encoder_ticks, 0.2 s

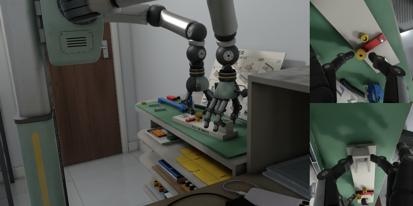R joints 100 28 -128 97 -57 5 -40, 530 -182 850, 0 0 -100, -95 -30 0, 30, tips 0 -24 145, 23 78 145, 0 24 146, -23 78 145. L joints 84 10 -104 87 -74 -6 143, 498 3 843, 1 0 -100, -91 42 -1, 29, tips 0 24 145, 23 -100 131, 0 -23 146, -23 -103 129. Torso joints 760. Base. Camera 30 -1125 1203, 24 94 -25, 96 -26 -6
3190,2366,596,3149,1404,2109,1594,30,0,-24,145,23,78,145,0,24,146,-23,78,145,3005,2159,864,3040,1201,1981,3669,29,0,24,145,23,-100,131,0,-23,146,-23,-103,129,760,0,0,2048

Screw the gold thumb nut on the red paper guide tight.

3189,2366,595,3149,1405,2108,1593,16,0,-12,141,23,78,145,0,4,140,-23,78,145,2987,2166,884,3039,1190,1959,3803,29,0,24,145,23,-104,128,0,-23,147,-23,-102,130,761,0,0,2048
